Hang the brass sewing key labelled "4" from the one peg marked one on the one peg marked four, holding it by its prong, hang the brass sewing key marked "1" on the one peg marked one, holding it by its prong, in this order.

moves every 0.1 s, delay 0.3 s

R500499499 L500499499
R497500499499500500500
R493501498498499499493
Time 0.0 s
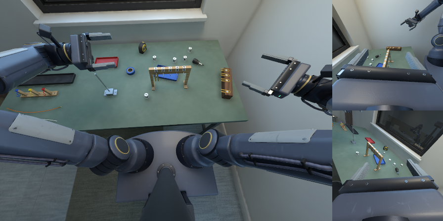C566 R583579334428521567554457572110e572528252 L450572350597508523520526406110e413532269

R484503496495498499500
R474506495491497498492
R465509495488497498500
R457511494486497498491
R451512494484498497500
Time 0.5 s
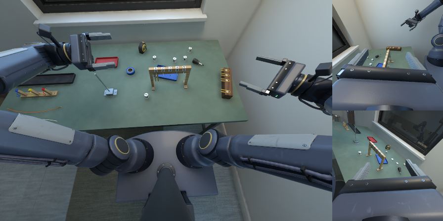C566 R578580333427525564553461575096e571528249 L450571350597508523520526406110e413532269

R448514496484499497491 L500500499
R448515498485500498500
R447517499486502499491
R449518501487504499500
R450518504488506500492
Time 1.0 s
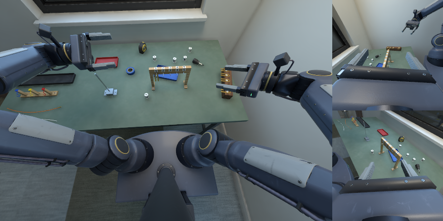C566 R553587331427545551548481586077e565530237 L450572350597508523520526406110e414532269

R450520507490509500500
R452521510493511500493
R453522513495514501500
R457522515496516501494
R462521516498517501500
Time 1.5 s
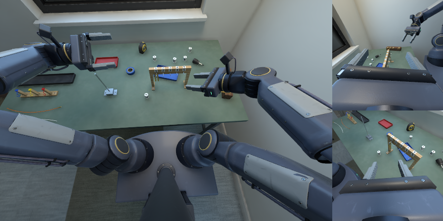C566 R525598334433557548557499582053e565531234 L450572350597508523520526406110e414532269

R468520516499518501500
R473520516500518501496
R474519517502519501500e512506594
R476517518503519501496
R479517517503519500500
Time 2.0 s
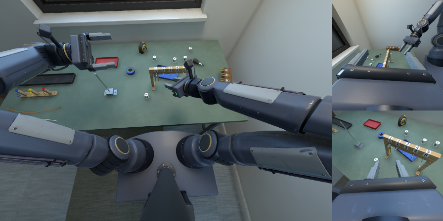C566 R504610342449559563579504561043e575529255 L450572350597508523520526406110e414532269

R482517517504519500500
R486516516504518499500
R488515514504517499496
R491513512504515500500
R493510510503512500500
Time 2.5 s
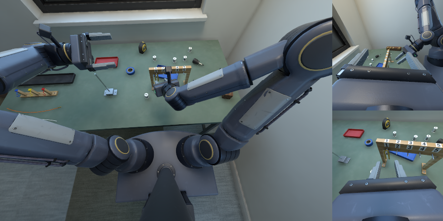C566 R492620351473555579595502531039e570535302 L450572350597508523520526406110e414532269

R496507507503509500500
R498505504502506499500
R499502502501503500500
R500500501500502500500
hold
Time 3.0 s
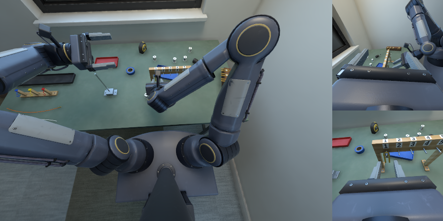C566 R488625357493550586600500508035e551544319 L450572349597508523520526406110e414532269

hold
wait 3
R502499498
hold
hold
hold
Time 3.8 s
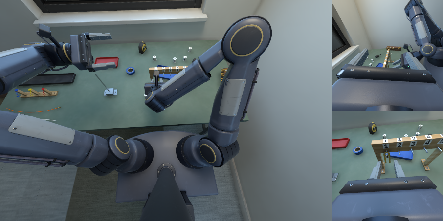C566 R488626358495550586600500506035e548545320 L450572349597508523520526406110e414532269

R501503502
R500507504
R500511507
R499513509499500501500
R499514512
R500513513
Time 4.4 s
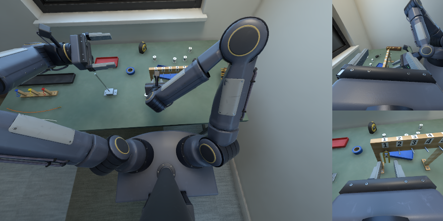C566 R488628359495550586600500506035e548546321 L450572350597508523520526406110e414532269

R500510511
R500506508
R500503505
R501501503
hold
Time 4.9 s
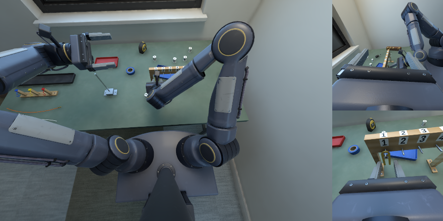C566 R487635365495551586600500506035e546551326 L450572349597508523520526406110e414532269

hold
R501500499500500500465
hold
hold
hold
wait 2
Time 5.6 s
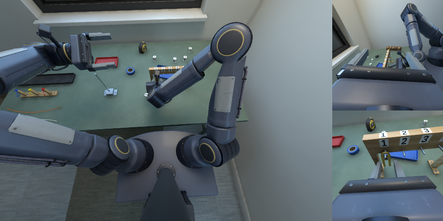C566 R487636367495551586600500506035e546552327 L450572349597508523520526406110e414532269

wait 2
R501498497
R501496495
R501496490
R503496486
R508496483
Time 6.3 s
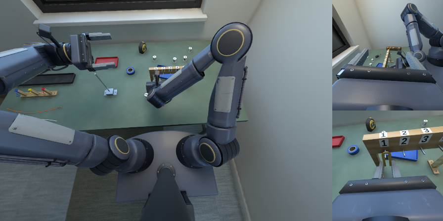C566 R487636366495551586600500506020e546552327 L450572349597508523520526406110e414532269

R516496483
R528497489
R538498496
R542500500
R542500501
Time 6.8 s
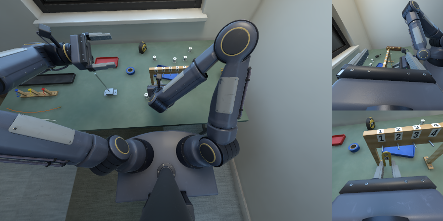C566 R490634359495551586600500506020e547549324 L450572349597508523520526406110e414532269

R539500502
R533500504
R522500507
R510501510
R503501508e507504503
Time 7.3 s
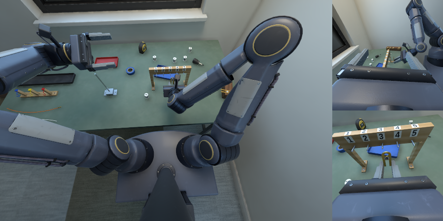C566 R511634359495551586600500506020e564543317 L450572349597508523520526406110e414532269

R501500504e504503503
hold
R500499500
hold
hold
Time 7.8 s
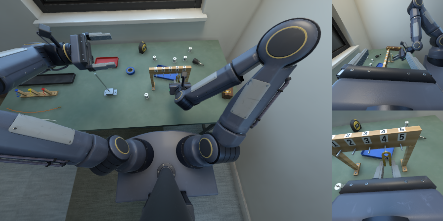C566 R517634363495551586600500506020e570544315 L450572350597508523520526406110e414532269

hold
R499500501
R498501503
R498501506
R500501508
R500502508
R500502506
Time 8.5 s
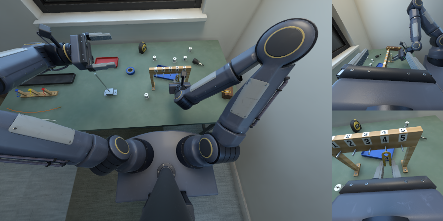C566 R517635364495551586600500506020e570544316 L450572350597508523520526406110e414532269

R500502503
R500501501
hold
R500500500
hold
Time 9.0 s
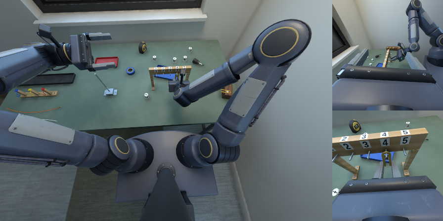C566 R516636368495551586600500506020e570546318 L450572349597508523520526406110e414532269

hold
R501500499499500500510
R501500499499500500509
R501500500500500500500
hold
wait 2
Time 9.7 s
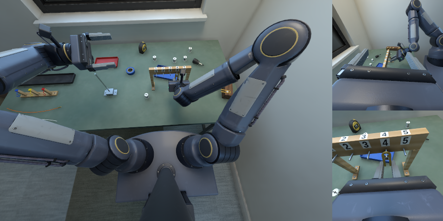C566 R516636368495552585600500506020e570546318 L450572350597508523520526406110e414532269

hold
R500499499
hold
hold
R501498494
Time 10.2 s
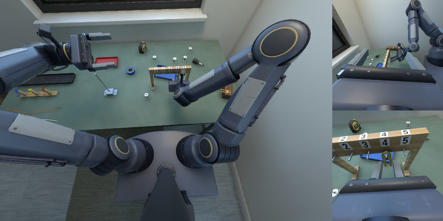C566 R516636369495552586600500506029e570546318 L450572349597508523520526406110e414532269

R502496489499502501500
R504494483497504503500
R508494480496506503500
R516495486494510504500
R522497493492513505500
R526498497490515506500
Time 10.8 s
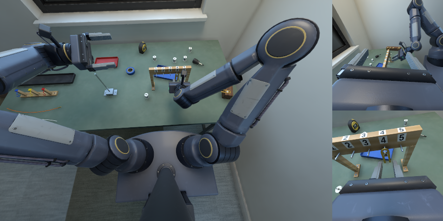C566 R518634363497554584600503502029e570544315 L450572349597508523520526406110e414532269

R527498497490515507500
R528498498490515507500
R528499498490515507500
R527500498491515507500
R527499499491515507500
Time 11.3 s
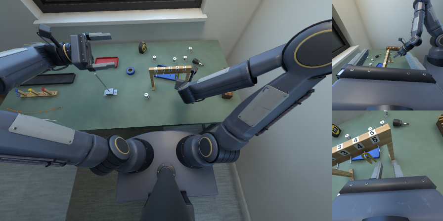C566 R530633360510567574596512476029e575538303 L450572350597508523520526406110e414532269

R528499500490515508500
R528499500490516508500
R527500500491515508500
R526500501492515509500
R527500502492515509500
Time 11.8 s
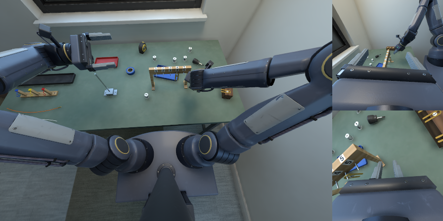C566 R545633360518581556583518447029e580534291 L450572350597508523520526406110e414532269

R526500502491514509500
R527500503491515509500
R526500503492515509500
R526500504493515510500
R526500505493515510500
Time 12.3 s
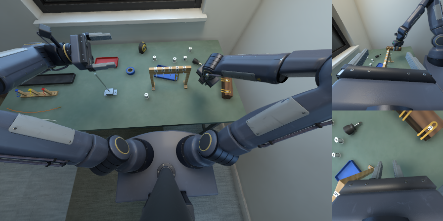C566 R559633362516592537562519424029e583534286 L450572350597508523520526406110e414532269

R525501506493514510500
R525501507493514510503
R525501508493515511500
R525501508493515511500e516513511
R525501509494514511500
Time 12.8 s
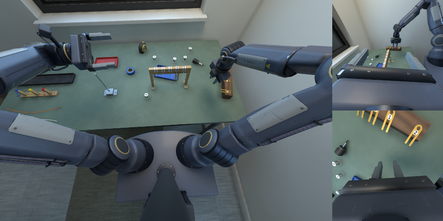C566 R573634365506598520535517408029e587536287 L450572350597508523520526406110e414532269

R525501510494514511500
R524501510494514511500
R522502510495513510500e517518512
R520502510496512509500e519521510
R517501509496511508500e518520508
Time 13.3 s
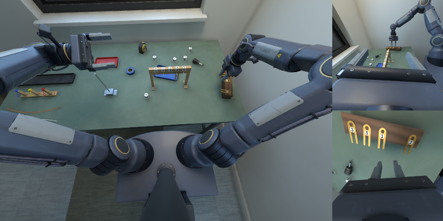C566 R586634370489599508506509401032e595543293 L450572349597508523520526406110e414532269

R513500507497508506500e514517506
R509500505499505504500e510512504
R505500502499503502500e507509502
R502499501e505506501
R501499500500501500500e503503500
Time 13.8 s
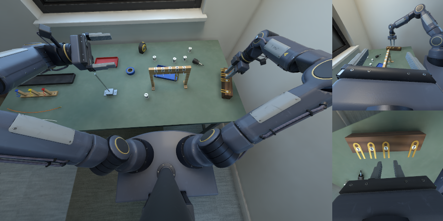C566 R595635375476597504486501401032e603553298 L450572349597508523520526406110e413532269

hold
hold
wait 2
R499499499
R498499499
hold
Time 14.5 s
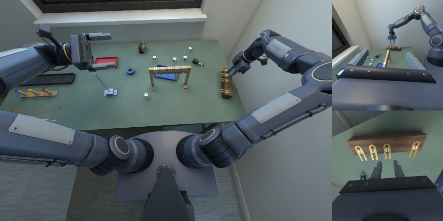C566 R596635376475597504483500401032e606556298 L450572349597508523520526406110e414532269

hold
hold
R498503499
R497508499e505506501
R496513499e509511501
R496516499e511514501
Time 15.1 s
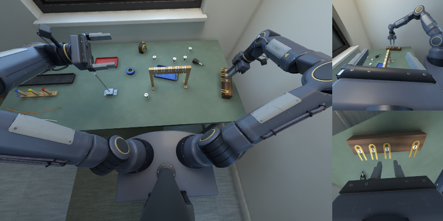C566 R596635376475597504483500401032e606555298 L450572349597508523520526406110e413532269

R496518499e510514502
R496518499e508512503
R498514500
R499510499
R500506499
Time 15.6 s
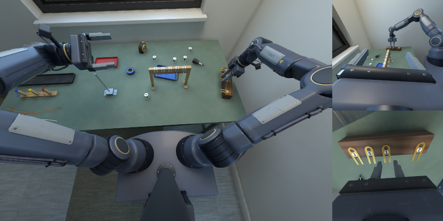C566 R594644376475597504483500401032e610561299 L450572349597508523520526406110e413532269

R500503499
hold
hold
R499499499500500500467
hold
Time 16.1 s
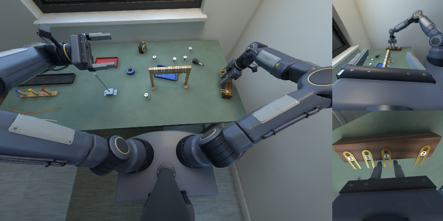C566 R593648376475597504483500401032e611563300 L450572349597508523520526406110e413532269

hold
hold
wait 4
R500494499
R500487499501499499500
R500480499503496496500
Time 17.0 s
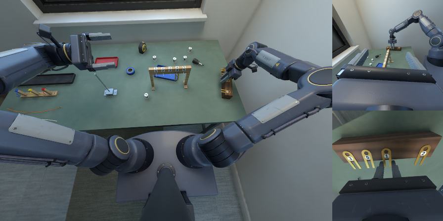C566 R593648376475597504483500401020e611563300 L450572349597508523520526406110e413532269

R497478497505493494500
R490479491506491490500
R482483485506489488500
R474489479506488486500
R469496476505488486500
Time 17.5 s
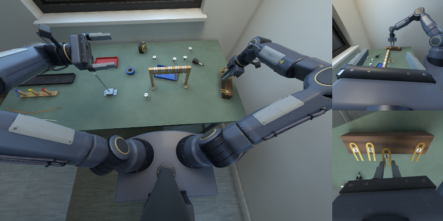C566 R592640375481598508491506401020e609558297 L450572349597508523520526406110e413532269

R467498475505488486500
R466498477506487486500
R466498479506487487500
R466498480506488487500
R466497482507488487500
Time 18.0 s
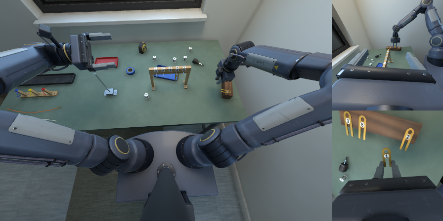C566 R578637364504599516516516402020e598544289 L450572350597508523520526406110e414532269

R466497484508487488500
R465498486508487488500
R466498488508487489500e493502517
R464498489508487489500e493505524
R464498490509487489500
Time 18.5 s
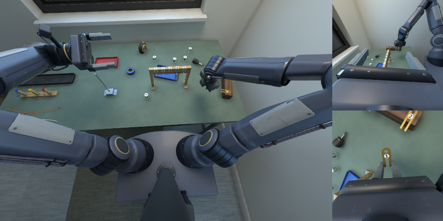C566 R559636355522592533543521412020e588537286 L450572350597508523520526406110e414532269

R464498492509487489500
R464498494510486490500
R465498496510486490500
R464498496510486490500
R464498498510487491500
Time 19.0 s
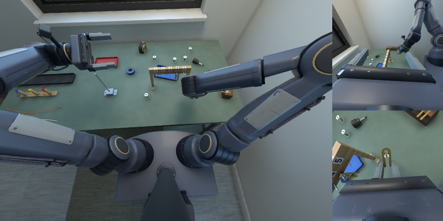C566 R539635350529579553567522429020e582539300 L450572350597508523520526406110e414532269

R464498499510486492500e460515531
R464498500510486492500e459516527
R464498501511486492500
R464498503511486492500
R464498504511486492500
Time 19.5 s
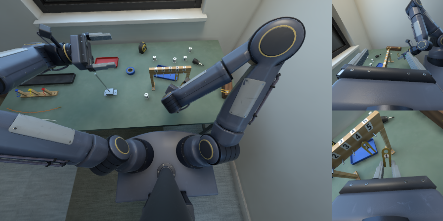C566 R520634349525563574586520454020e564545318 L450572350597508523520526406110e414532269

R464498504511485492500
R465498505511485493500
R467499508510486493500
R470500510510487494500
R477501515508489494500
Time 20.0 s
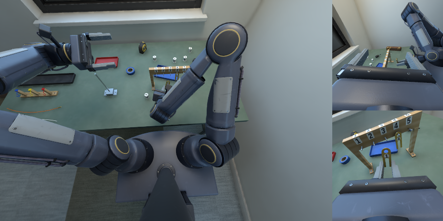C566 R500633351511543590598512482020e542551326 L450572349597508523520526406110e414532269

R486501519506492495500
R493501518505494496500
R498501515503496497500
R500501509
R501500504501499500500
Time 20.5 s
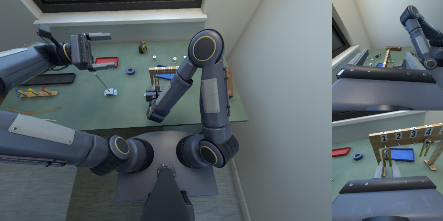C566 R487634359496528596600502503020e531556328 L450572349597508523520526406110e414532269

hold
hold
hold
hold
hold
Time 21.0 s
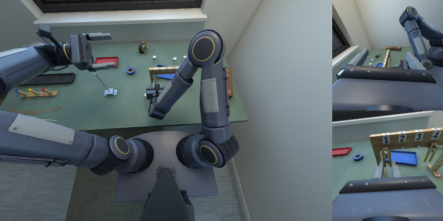C566 R487634363494526596600500506020e532557329 L450572349597508523520526406110e414532269

R502499499
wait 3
R501500499
R502501500
R502502504
R501502508
R501501508
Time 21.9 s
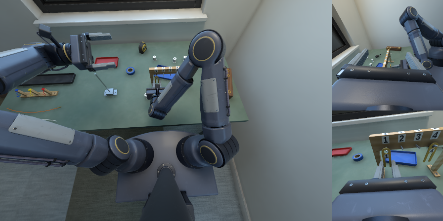C566 R487634363494526596600500506020e532557329 L450572349597508523520526406110e414532269

R501501507
R501501504
R500501502
R500501500
R501500499
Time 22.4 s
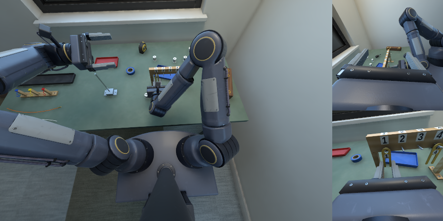C566 R487635367494526596600500506020e533558330 L450572349597508523520526406110e414532269

hold
hold
R501500499500500500510
R501500499500500500509
hold
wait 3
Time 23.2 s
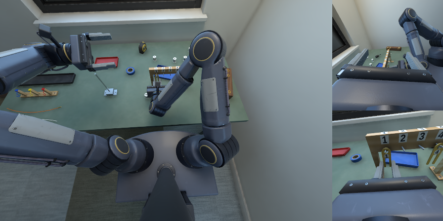C566 R487636367494526596600500506020e533558331 L450572349597508523520526406110e414532269

R501498496
R501497492
R502494485
R503490476498500500500
R502483471494500500500
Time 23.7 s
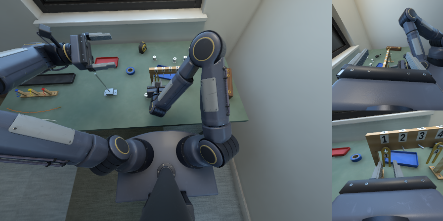C566 R487636366494526596600500506029e533558330 L450572349597508523520526406110e414532269

R502475471490501499500
R503471474487501499500
R503470475485500499500
R502473477486500499500
R501479482490500500500
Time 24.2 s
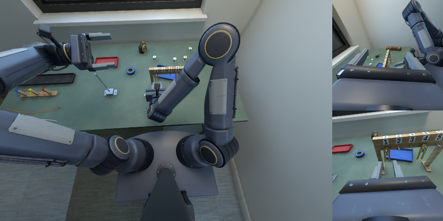C566 R488627354495536593600500506029e536550324 L450572349597508523520526406110e414532269

R501485488493500500500
R501492494496500500500
R501497497498500500500
hold
hold
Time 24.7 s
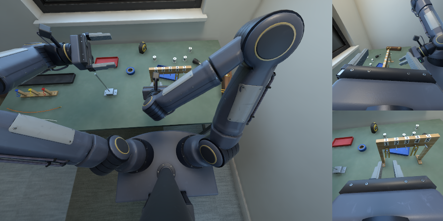C566 R488616344495554584600500506029e551538311 L450572350597508523520526406110e414532269

hold
hold
hold
hold
hold
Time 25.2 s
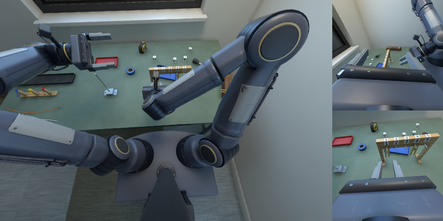C566 R488616344495555584600500506029e552537310 L450572350597508523520526406110e414532269

hold
hold
hold
hold
hold
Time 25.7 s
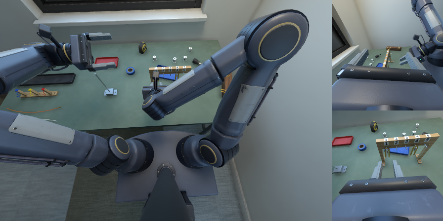C566 R488616344495555584600500506029e552537310 L450572350597508523520526406110e414532269

done
